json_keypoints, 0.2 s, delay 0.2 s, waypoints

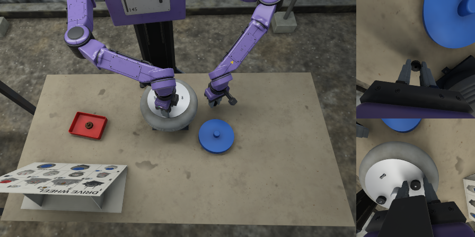R 555 42 166, 0 0 -100, 91 -42 0, 40. L 488 257 51, 0 0 -100, 38 -93 0, 25. Base. Camera 967 68 957, -42 1 -91, 10 99 -3
{"right": {"points": [555.3, 42.0, 285.8, 527.6, 54.6, 165.9, 582.0, 29.6, 165.6]}, "left": {"points": [488.2, 257.0, 170.8, 496.9, 236.0, 50.8, 479.6, 278.0, 50.8]}, "base": [0.0, 0.0, 0.000]}

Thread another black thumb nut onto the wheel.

{"right": {"points": [554.9, 42.0, 285.6, 531.0, 24.0, 165.6, 578.9, 60.1, 165.7]}, "left": {"points": [488.6, 257.3, 170.8, 492.6, 248.2, 50.8, 485.0, 266.7, 50.8]}, "base": [-0.3, 0.0, 0.001]}
